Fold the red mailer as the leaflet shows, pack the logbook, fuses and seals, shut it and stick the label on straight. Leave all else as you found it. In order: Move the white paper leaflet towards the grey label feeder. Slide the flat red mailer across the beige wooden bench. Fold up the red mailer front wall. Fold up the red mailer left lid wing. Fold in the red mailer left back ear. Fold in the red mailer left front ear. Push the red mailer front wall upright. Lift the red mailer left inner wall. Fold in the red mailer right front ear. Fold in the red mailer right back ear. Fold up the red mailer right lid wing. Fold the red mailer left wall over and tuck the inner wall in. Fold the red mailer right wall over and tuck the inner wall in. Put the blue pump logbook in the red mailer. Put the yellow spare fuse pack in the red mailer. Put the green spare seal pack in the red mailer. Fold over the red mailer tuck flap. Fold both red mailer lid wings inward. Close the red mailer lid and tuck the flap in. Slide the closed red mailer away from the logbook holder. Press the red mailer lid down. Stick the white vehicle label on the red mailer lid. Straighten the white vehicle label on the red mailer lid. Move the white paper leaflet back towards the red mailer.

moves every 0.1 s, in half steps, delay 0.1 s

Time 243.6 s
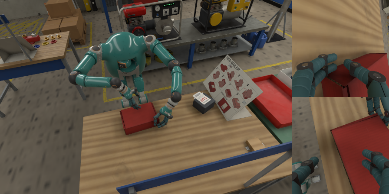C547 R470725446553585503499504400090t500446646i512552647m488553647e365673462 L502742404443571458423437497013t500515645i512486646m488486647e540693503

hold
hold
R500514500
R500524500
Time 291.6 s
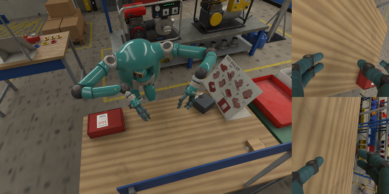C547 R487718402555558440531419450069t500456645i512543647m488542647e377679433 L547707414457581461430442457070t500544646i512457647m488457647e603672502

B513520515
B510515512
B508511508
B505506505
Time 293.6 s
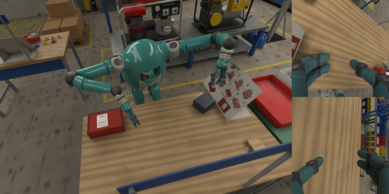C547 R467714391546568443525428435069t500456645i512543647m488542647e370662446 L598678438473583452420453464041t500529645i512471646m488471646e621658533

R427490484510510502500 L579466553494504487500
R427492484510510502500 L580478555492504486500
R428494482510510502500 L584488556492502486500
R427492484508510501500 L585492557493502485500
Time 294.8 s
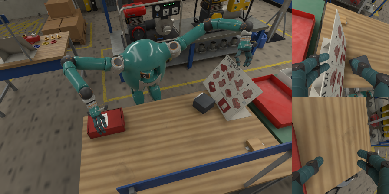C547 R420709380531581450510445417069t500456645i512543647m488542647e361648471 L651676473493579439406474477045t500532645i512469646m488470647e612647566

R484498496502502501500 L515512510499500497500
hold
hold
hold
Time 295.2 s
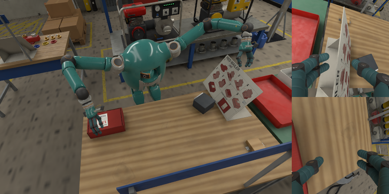C547 R416709379530581451508446416069t500456645i512543647m488542647e361647472 L655679475495578438406476477045t500532645i512469647m488470647e611647568

hold
L498502499
L496502499
hold
hold
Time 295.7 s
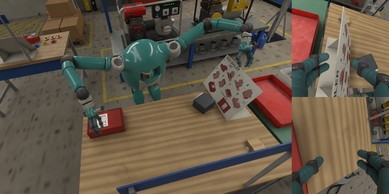C547 R416709379530581451508446416069t500456645i512543647m488542647e361647472 L654679475495578438406476477045t500532645i512469647m488470647e611646568

hold
L508530490500508500500t500492500i500508500m500508500
L513558481500512500500t500497500i500502500m500502500
L502560482500510500500t500489497i500508498m500508498
L486544491t500495500i500505500m500505500
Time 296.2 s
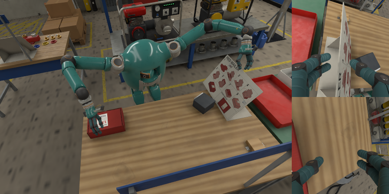C547 R416709379530581450508446416069t500456645i512543647m488542647e361647472 L655685473492578439405475482037t500527646i512473647m488474647e612648566

L476536495
L477534498t500498501i500503501m500503501
L488524498i500501500m500501500
Lt500489497i500508498m500508498
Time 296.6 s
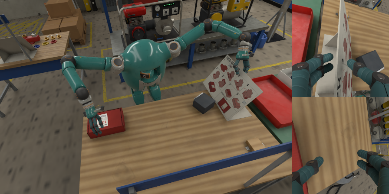C547 R416709379530581450508446416069t500456645i512543647m488542647e361647472 L651694472491578439404476483027t500522645i512478646m488478647e612648567

L500500500t500499500i500502500m500502500
Lt500496499i500504499m500504499
Lt500504502i500499501m500498501
Lt500503501
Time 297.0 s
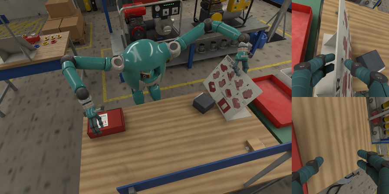C547 R416709379530581450508446416069t500456645i512543647m488542647e361647472 L651695472491578439404476483017t500517644i512482646m488483646e612647567

hold
hold
L500498500
hold
hold
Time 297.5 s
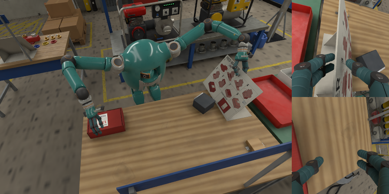C547 R416709379530581450508446416069t500456645i512543647m488542647e361647472 L651695472491578439404476483022t500520645i512481647m488481647e612647567

hold
Lt500495500i500505500m500505500
hold
Lt500495500i500505500m500505500
Lt500495500i500505500m500505500
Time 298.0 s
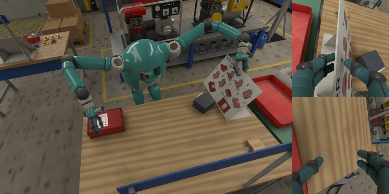C547 R416709379530581450508446416069t500456645i512543647m488542647e361647472 L651695472491578439404476483014t500516645i512485647m488485647e612647567

Lt500495500i500505500m500505500
Lt500495500i500505500m500505500
Lt500495500i500505500m500505500
Lt500501500i500503500m500505500
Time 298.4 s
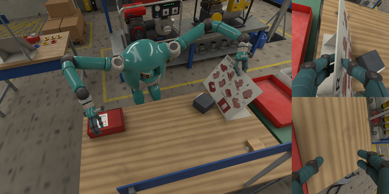C547 R416709379530581450508446416069t500456645i512543647m488542647e361647472 L651695472491578439404476483003t500511646i512490647m488490647e612647567

Lt500499499i500502499m500501499
Lt500491496i500507497m500505497
Lt500483492i500513494m500510495
Lt500479489i500517492m500514493
L502500501
hold
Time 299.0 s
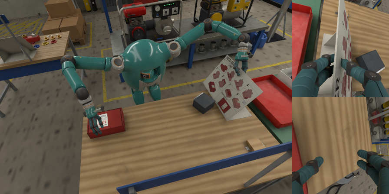C547 R416709379530581451508446416069t500456645i512543647m488542647e361647472 L651695472491578439404476483000t500508645i512491647m488495645e612647567

hold
hold
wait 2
L478488496
L456476492
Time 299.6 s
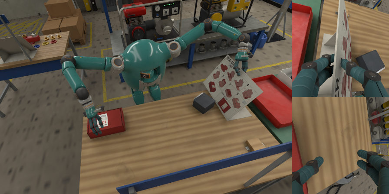C547 R416709379530581451508446416069t500456645i512543647m488542647e361647472 L650694471491578439405476483000t500508645i512491647m488494645e611647568

L446472491
L448470491e489494517
L452468493e493496514
L456462492e494496511
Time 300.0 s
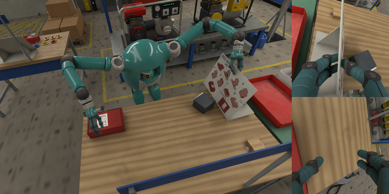C547 R416709379530581450508446416069t500456645i512543647m488542647e361647472 L640689470491579439404476483000t500508645i512493646m488494645e609645571

L468446495
L482428498
L488418498
L486414497499502502500
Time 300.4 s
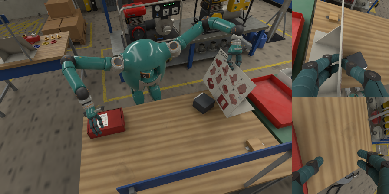C547 R416709379530581450508446416069t500456645i512543647m488542647e361647472 L634676469491579439404476483000t500508645i512493646m488494645e609645571

L479418492500506500500
L469428486500510500500
L445456475500516500500
L424480468500522500500
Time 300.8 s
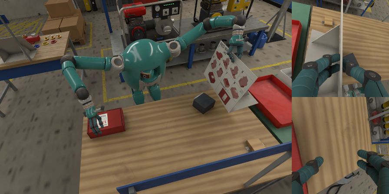C547 R416709379530581450508446416069t500456645i512543647m488542647e361647472 L628660466488579439404476488000t500508645i512493646m488494645e611645566

L415494464499528502500
L413498464499528502500
L414500462498528499500
L414500462498528499500
